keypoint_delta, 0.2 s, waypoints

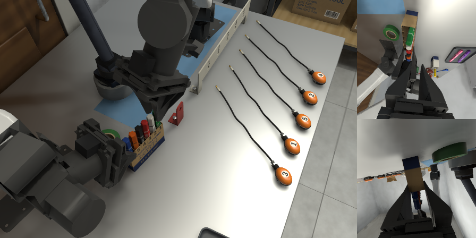R -117 507 278, 57 37 73, -78 -2 62, 34. L -50 412 309, -38 83 -42, 75 1 -66, 24. Camera 571, -2 82 58, 100 2 0

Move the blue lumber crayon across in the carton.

R500500500497500503504500497 L469504491500502503500502503
